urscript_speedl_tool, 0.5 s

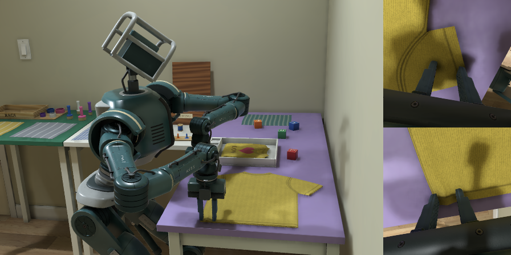R 17 702 1271, 0 100 0, 98 0 -20, 30. L 6 703 1548, 0 100 0, -98 0 21, 34. Base. Camera 1497, -1 31 95, 100 5 0

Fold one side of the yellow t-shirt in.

speedl(in_tool([0.000, 0.009, 0.002, 0.00, 0.00, 0.00]), a=5) # right
rq_move(207) # right
speedl(in_tool([0.000, -0.009, 0.000, 0.00, 0.01, 0.00]), a=5) # left
rq_move(202) # left
set_base([0.000, 0.000, 0.000])
